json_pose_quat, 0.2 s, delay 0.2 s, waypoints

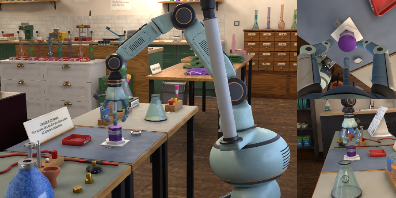R 388 260 106, -1 0 -100, 55 -84 -1, 61, tips 0 -44 146, 31 18 145, -31 18 145. Base. Camera -682 1743 539, 51 -84 -18, -86 -52 -1
{"arm": {"position": [0.388, 0.260, 0.106], "rotation": [0.002, -0.959, -0.285, 0.002], "gripper": 0.061, "thumb": [0.000, -0.044, 0.146], "index": [0.031, 0.018, 0.145], "middle": [-0.031, 0.018, 0.145]}, "base": [0.000, 0.000, 0.000]}

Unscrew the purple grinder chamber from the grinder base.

{"arm": {"position": [0.392, 0.263, 0.092], "rotation": [0.003, -0.997, -0.075, 0.002], "gripper": 0.066, "thumb": [0.000, -0.043, 0.146], "index": [0.037, 0.022, 0.147], "middle": [-0.037, 0.022, 0.147]}, "base": [0.000, 0.001, 0.000]}
